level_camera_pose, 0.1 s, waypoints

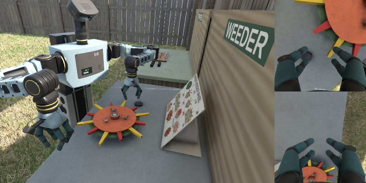R -263 421 419, 1 100 -2, -97 1 26, 30, tips 19 -23 131, 19 23 131, -19 23 131, -19 -23 131. L -21 501 901, 0 100 -1, -96 0 -27, 62, tips 19 39 131, 19 -39 131, -19 -39 131, -19 39 131. Base. Camera 619, 1 46 89, 100 -3 0
R434605355501600498403501526030t500500500i500500500m500500500r500500500 L495625475500600499404500473062t500500500i500500500m500500500r500500500 B500500500

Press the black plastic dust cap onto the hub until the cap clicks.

R434605355501600498403501526029i500501500m500499500r500501500 L503632488500600500404500472063m500499500
